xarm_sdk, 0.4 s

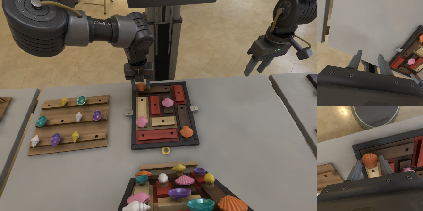R 322 -166 836, 0 1 -100, 7 100 1, 49. L 430 240 981, 0 0 -100, 17 -99 0, 47. Camera 790 -165 1393, -54 9 -84, 15 99 1
right.set_servo_cartesian([322.0, -166.3, 836.4, 179.7, 0.0, 175.9])
right.set_gripper_position(381)
left.set_servo_cartesian([429.7, 240.0, 980.6, 179.9, 0.0, 9.9])
left.set_gripper_position(366)

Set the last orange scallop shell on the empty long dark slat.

right.set_servo_cartesian([321.5, -165.8, 827.0, 179.7, 0.0, 175.9])
right.set_gripper_position(347)
left.set_servo_cartesian([429.7, 240.1, 980.5, 179.9, 0.0, 9.9])
